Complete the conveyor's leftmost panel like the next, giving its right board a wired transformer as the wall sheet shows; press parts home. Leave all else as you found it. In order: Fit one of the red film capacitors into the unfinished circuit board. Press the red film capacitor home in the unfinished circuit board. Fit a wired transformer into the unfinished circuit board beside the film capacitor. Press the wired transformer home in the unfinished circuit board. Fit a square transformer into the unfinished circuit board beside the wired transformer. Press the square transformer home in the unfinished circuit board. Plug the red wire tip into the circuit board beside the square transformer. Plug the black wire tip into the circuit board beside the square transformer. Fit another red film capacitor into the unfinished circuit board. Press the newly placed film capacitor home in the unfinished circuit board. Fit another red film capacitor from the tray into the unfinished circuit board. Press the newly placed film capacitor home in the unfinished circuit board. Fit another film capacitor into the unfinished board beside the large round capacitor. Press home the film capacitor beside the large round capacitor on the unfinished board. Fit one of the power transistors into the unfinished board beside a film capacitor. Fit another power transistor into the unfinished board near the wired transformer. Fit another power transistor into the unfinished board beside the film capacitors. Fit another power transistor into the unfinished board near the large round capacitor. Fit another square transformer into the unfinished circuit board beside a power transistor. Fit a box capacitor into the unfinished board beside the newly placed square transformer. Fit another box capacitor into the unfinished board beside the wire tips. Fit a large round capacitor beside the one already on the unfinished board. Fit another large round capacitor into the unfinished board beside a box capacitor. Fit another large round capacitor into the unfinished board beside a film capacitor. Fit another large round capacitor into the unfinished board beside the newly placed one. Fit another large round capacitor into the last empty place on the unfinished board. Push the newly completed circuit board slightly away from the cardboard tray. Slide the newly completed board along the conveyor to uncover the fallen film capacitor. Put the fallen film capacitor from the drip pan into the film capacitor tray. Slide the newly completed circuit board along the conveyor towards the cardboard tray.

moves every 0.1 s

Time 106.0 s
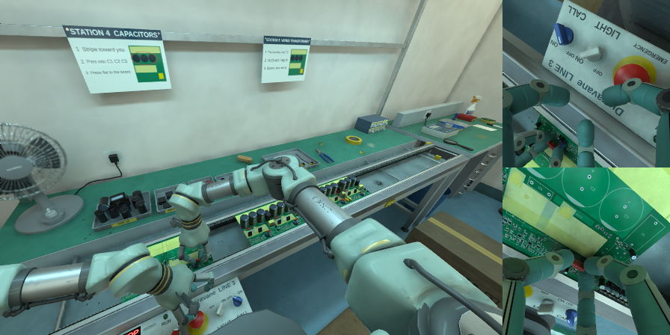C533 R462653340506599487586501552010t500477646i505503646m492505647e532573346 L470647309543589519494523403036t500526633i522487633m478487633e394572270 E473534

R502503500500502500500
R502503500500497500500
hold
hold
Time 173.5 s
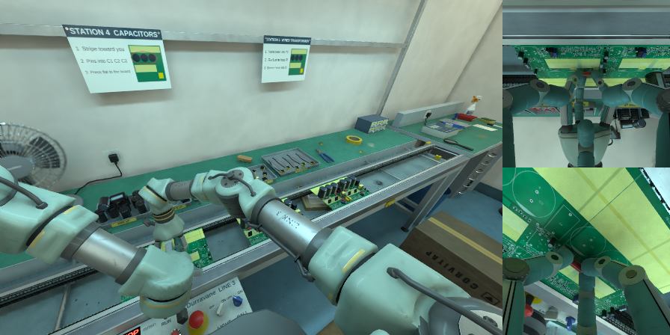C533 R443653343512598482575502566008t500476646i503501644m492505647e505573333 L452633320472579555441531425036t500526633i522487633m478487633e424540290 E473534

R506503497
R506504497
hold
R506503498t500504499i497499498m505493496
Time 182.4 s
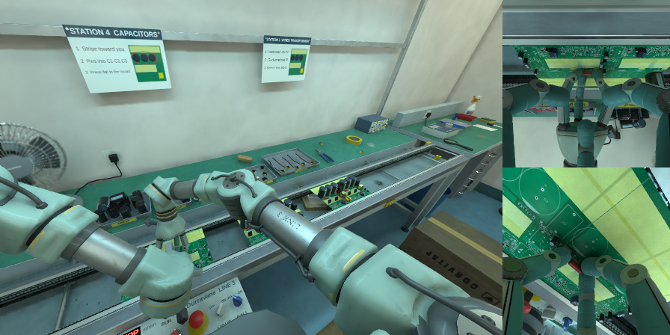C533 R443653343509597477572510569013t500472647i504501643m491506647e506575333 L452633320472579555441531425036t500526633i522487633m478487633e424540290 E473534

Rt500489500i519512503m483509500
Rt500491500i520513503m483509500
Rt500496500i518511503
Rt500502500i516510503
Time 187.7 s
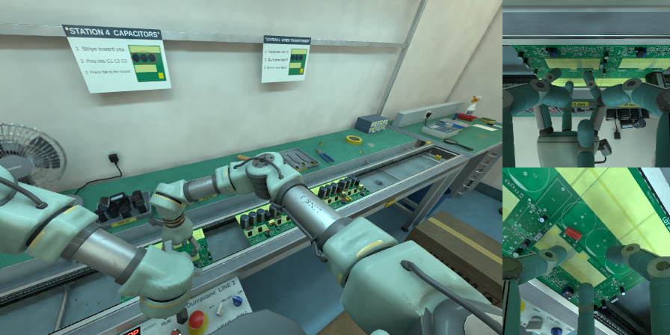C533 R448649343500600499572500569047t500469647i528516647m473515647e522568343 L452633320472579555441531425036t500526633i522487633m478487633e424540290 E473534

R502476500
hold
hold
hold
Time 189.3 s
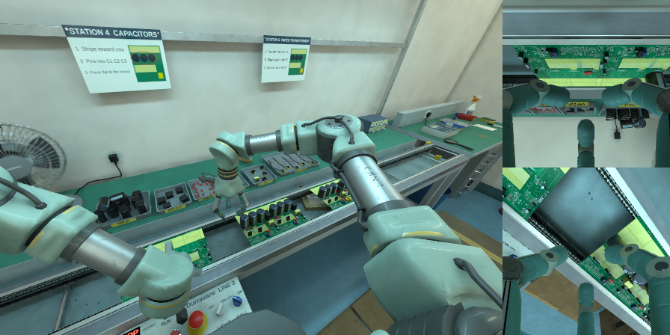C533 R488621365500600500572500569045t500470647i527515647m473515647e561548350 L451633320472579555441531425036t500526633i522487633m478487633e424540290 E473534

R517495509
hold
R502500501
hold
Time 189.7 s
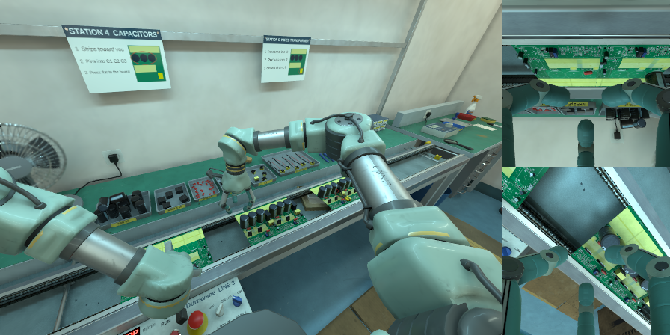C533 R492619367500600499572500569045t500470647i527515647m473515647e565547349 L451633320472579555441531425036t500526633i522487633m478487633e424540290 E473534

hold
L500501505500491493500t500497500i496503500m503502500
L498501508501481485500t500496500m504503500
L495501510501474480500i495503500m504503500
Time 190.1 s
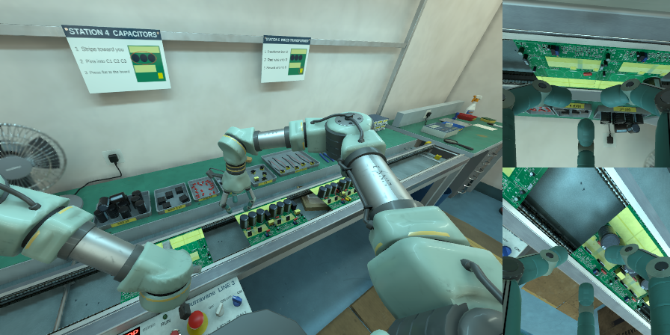C533 R492619367500600500572500569045t500470647i527515647m473515647e564547349 L451633321473581552452535420031t500523633i520488633m479488633e420542289 E473534

L494501511501473480500t500496500i495503500m504503500
L495501511500472481500m504502500
L496501510500472481500t500497500
L497500510500471482500t500500499i498501499m502501499
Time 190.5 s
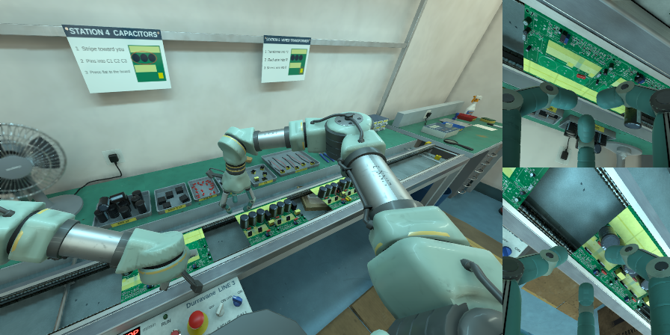C533 R492619367501600500572500569045t500470647i527515647m473515647e565547349 L449633324477587543493543410022t500520633i516491633m484491633e412548285 E473534

L496501510499471483500t500498498i495503497m504502497
L496501511499471484500t500500499i499501499m501501499
L496502510498470484500t500497499i496502498m504502498
L496501510498470485500t500496498i495503497m505503497
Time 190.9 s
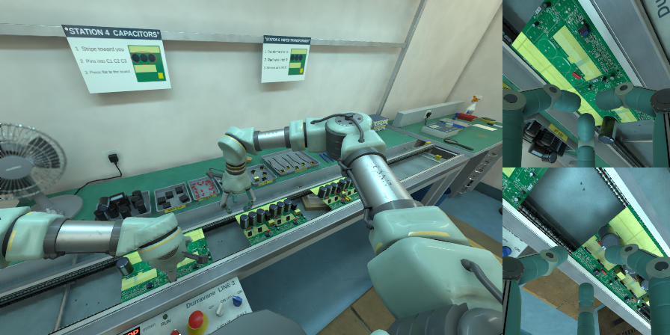C533 R492619367500600500572500569045t500470647i527515647m473515647e565547349 L448634327482592534536539415017t500519632i513493631m486492631e407554282 E473534

L496501510498470486500t500500501i501499501m500500501e469519476
L496501510497469487500t500500501i504498502m497498502e471521476
L497502510497469488500t500501502i505497503e474521478
L497501510496468488500e477516480
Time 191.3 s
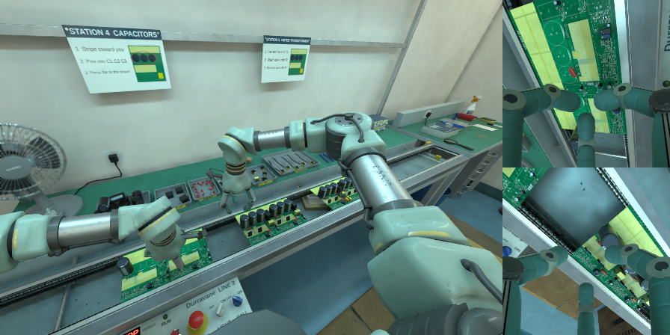C533 R492619367500600500572500569045t500470647i527515647m473515647e565547349 L446634331487596525572526436017t500517632i514492632m486492632e405561281 E473534

Re472498501 L497502510496469489500e478515481
L496501510496468490500
L497502509496468491500m500500501
L497501510495468492500
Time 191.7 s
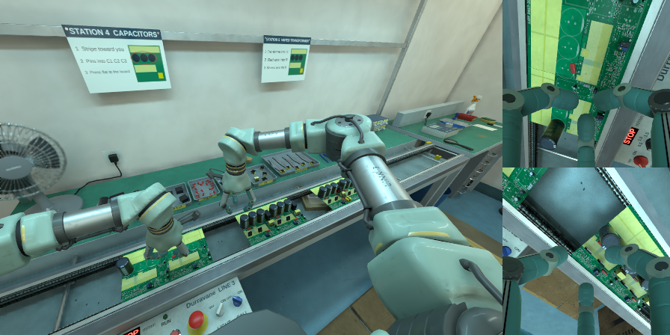C533 R492619367501600499572500569045t500470647i527515647m473515647e565548349 L444634334492598515595513470019t500517633i515491633m485491632e406565281 E473534

L497501510494468492500
L496502510494468493500
L496503510494468494500
L496511511494471495500
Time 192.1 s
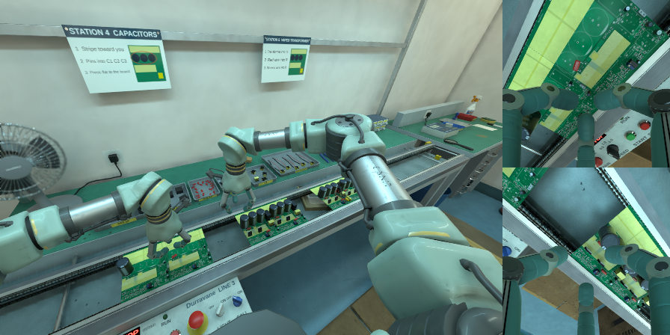C533 R492619367500600500572500569045t500470647i527515647m473515647e565548349 L442634337497600505599503511018t500517633i515491633m485491633e408568283 E473534

L495518513495475496500
L495525512497485498500
L495527511
L498519507500499500500
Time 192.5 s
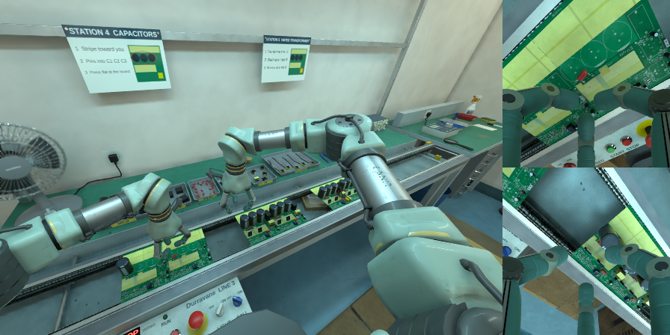C533 R492619367500600499572500569045t500470647i527515647m473515647e565548349 L440642341500600500594500533018t500517633i515491633m485491633e412574284 E473534

L500510503
hold
hold
hold
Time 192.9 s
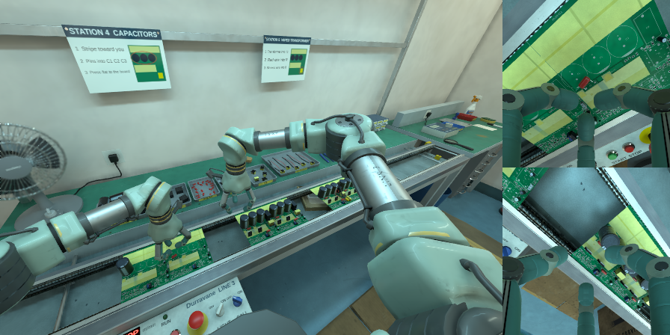C533 R492619367500600500572500569045t500470647i527515647m473515647e565548349 L440644341500600500594500533018t500517633i515491633m485491633e412575284 E473534

L501501501
hold
L501506501
L501516500
L501525500
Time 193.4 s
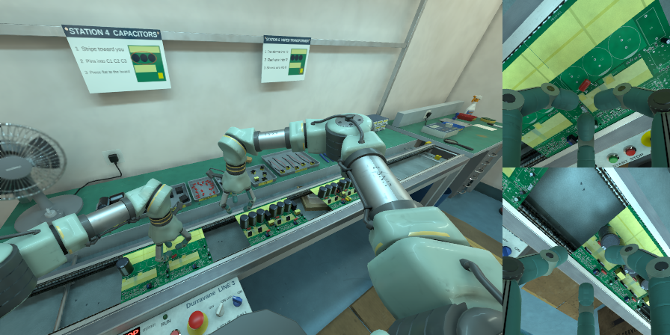C533 R492619367500600500572500569045t500470647i527515647m473515647e565548349 L440647341500600500594500533018t500517633i515491633m485491633e413576284 E473534

L501527500499501501500
L501523500
L502517500e485515486
L502512501
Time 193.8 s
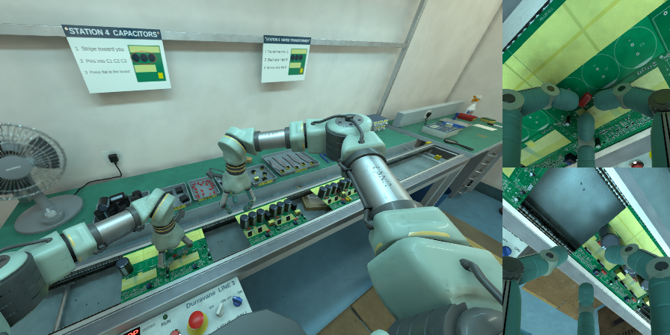C533 R492619367500600499572500569045t500470647i527515647m473515647e565547349 L440655341499600499595501532018t500517633i515491633m485491633e415581284 E473534

L502508501
L501506501
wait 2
L501502500
hold
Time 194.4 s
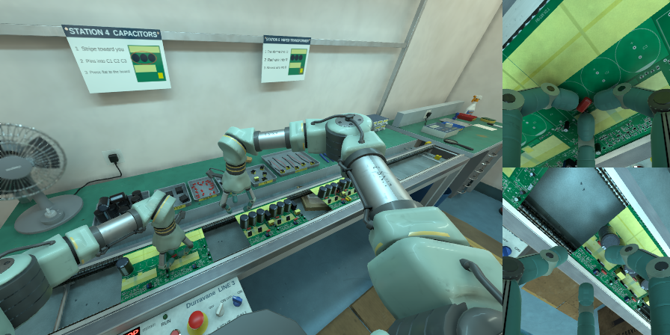C533 R492619367500600499572500569045t500470647i527515647m473515647e565547349 L440656341499600499595501532018t500517633i515491633m485491633e415583284 E473534

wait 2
Lm499500500
Lt500495500i496502500m504503500
hold
Lt500495500i496503500m504502500
Lt500501500i499500500m501500500
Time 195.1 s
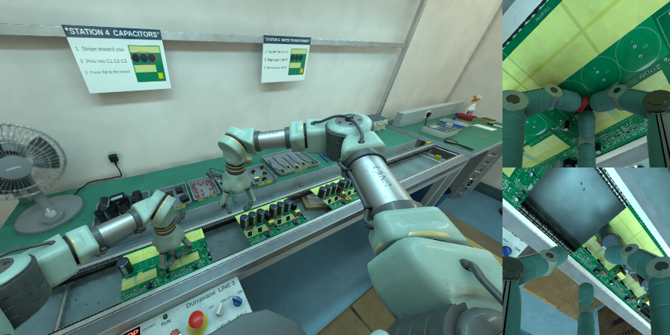C533 R492619367500600500572500569045t500470647i527515647m473515647e565548349 L440656341499600499595501532011t500513633i512493633m488494633e415583284 E473534

Lt500499499i497502498m503501498
Lt500498497i495503496m504502496
Lt500497498m504502497
Li496502497
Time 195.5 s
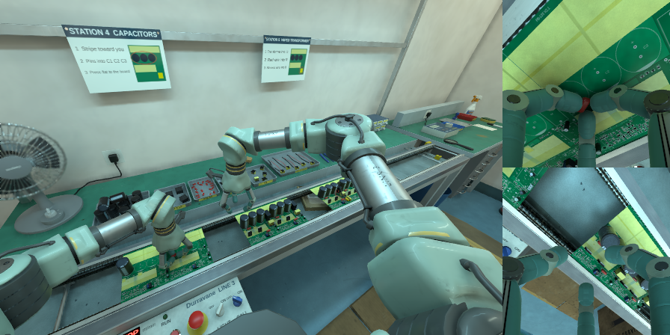C533 R492619367500600499572500569045t500470647i527515647m473515647e565548349 L440656341499600499595501532011t500513632i512493632m488494632e415583284 E473534

Li497502498
hold
hold
R499495495500494503500 L501498501
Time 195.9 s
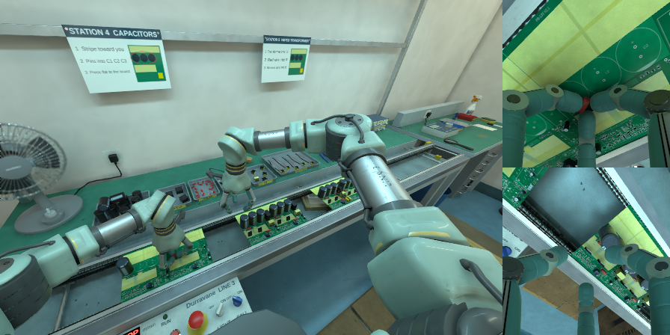C533 R492619367500600499572500570045t500470647i527515647m473515647e565547349 L440656341499600499595501532011t500513632i512494632m488494632e415583284 E473534

R497488490499489506500 L501493501
R496483486499485509500 L501485501
R497483485499484509500 L502479500
R496483485499484509500 L502476500
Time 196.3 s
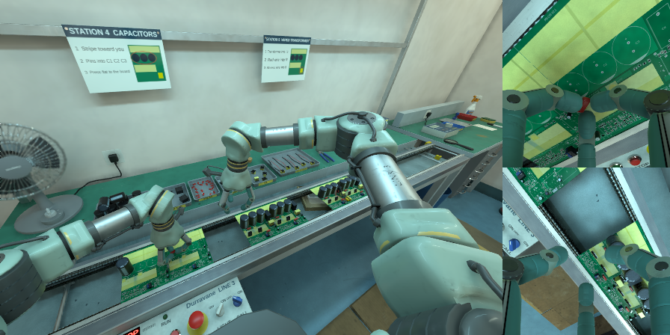C533 R490613361490600498557507582045t500470647i527515647m473515647e570546349 L440650341499600500595501532011t500513632i512494632m488494632e414580284 E473534

R496483486499484509500 L503473500
R496483486500485509500 L506465498
R496483486500485509500 L509456495500502499500
R496483486501485509500 L510457491503511497500
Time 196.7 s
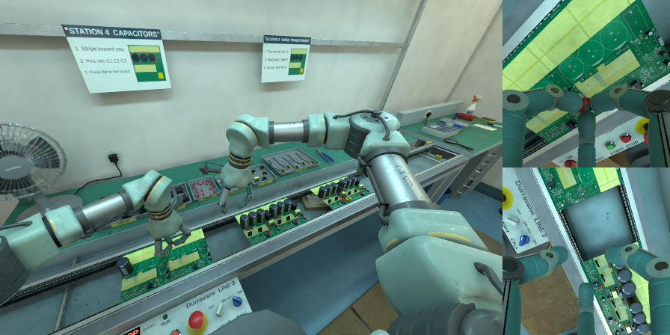C533 R487606356480598495539513591045t500470647i527515647m473515647e575545347 L442636340500600500595500531011t500513632i512494632m488494632e412571285 E473534

R496483486501485509500 L510463489506522494500
R495483486502485510500 L510470489508529493500
R495483486502485510500 L509472489509532493500e458494466
R496484486502485510500 L509473489510532493500e458497463
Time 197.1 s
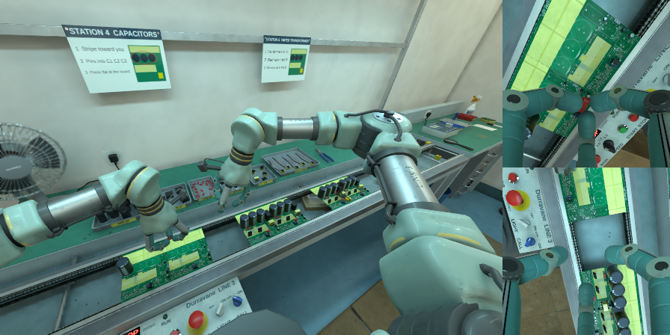C533 R484599351469595493519513597045t500470647i527515647m473515647e580545347 L445624336510599509599491494011t500513632i512494632m488494632e404565280 E473534

R497484487502485510500 L509473489511532494500e459498462
R496483486503485510500 L509472490512532495500
R496484486503485510500 L509474489513532496500
R496483486504486510500 L509473489514531497500
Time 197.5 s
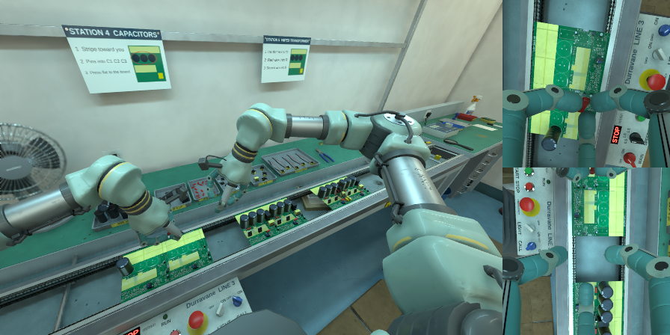C533 R482593345459591490498511599045t500470647i527515647m473515647e584545346 L448614332522596519588489453011t500513632i512494632m488494632e397562274 E473534

R496483486504486510500 L509474489515530497500
R496483486505486510500 L509473489516530498500
R496484487505486510500 L509474489517530499500
R496484487506486511500 L510473489518529500500
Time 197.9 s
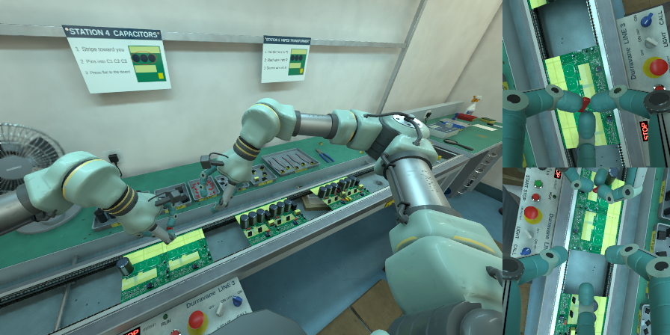C533 R479586339450585487480503598045t500470647i527515647m473515647e587546345 L451604328532590529563502422011t500513632i512494632m488494632e391560267 E473534

R496484487506487511500 L510474489518528500500
R496483487506487511500 L509474490519528501500
R496483487506487510500 L509474490520528502500
R496484486506487510500 L510473490521527502500
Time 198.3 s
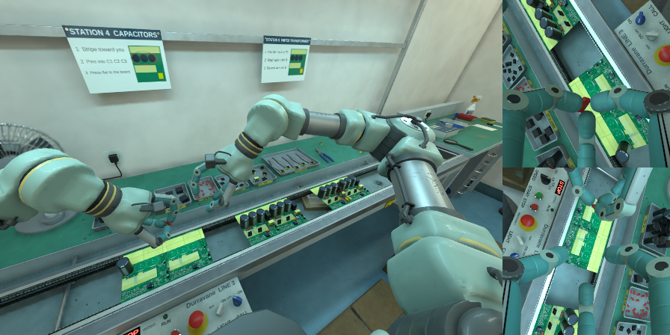C533 R477579334441579485464491593045t500470647i527515647m473515647e590547344 L454593324543583537532525408011t500513632i512494632m488494632e387558262 E473534

R495486487507488510500 L511475490521526503500t500497498i498501499
R491494488505491509500 L514483493520523503500
R488503491504493507500 L517492499518519503500
R487510494 L518507506511512502500
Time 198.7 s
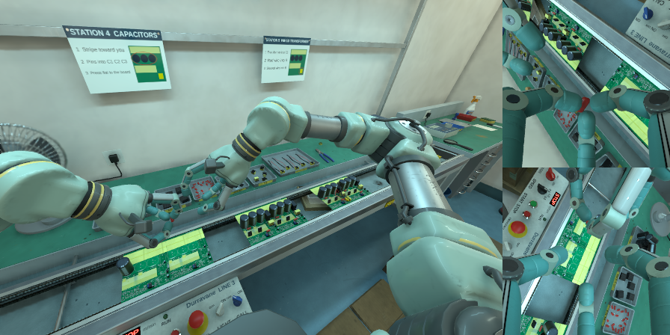C533 R473577329435574484456480587045t500470647i527515647m473515647e589548345 L459587322551574544505549413011t500513632i512493632m488494632e384558258 E473534

R490512497 L518515510
R495508500 L513515509
L507508505
R502501501
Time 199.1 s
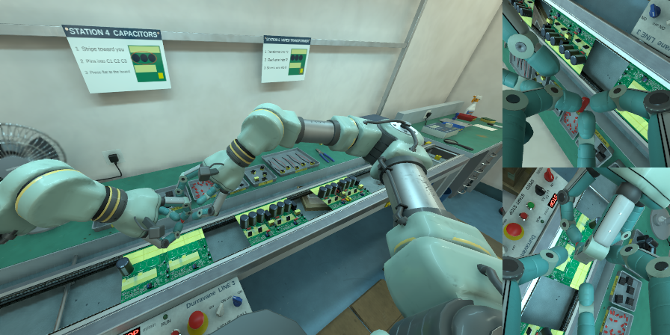C533 R470580328434574483455480587045t500470647i527515647m473515647e587550345 L463591325552574544502550413011t500513632i512493632m488494632e386561261 E473534

L502501499500500500500
hold
hold
hold
